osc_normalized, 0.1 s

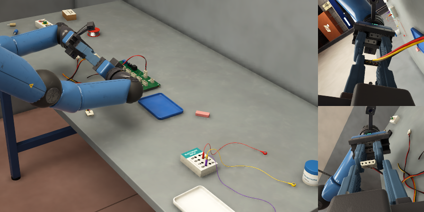R 600 158 133, -12 99 2, 66 10 -74, 38. L 602 186 140, 15 -99 1, 65 9 -75, 22. Camera 42 -1247 859, 43 74 -51, 88 -48 4

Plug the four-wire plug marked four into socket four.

[0.011, -0.053, 0.002, 0.000, 0.000, 0.000, 0.20, 0.003, 0.010, 0.000, 0.031, -0.035, -0.014, 1.00]
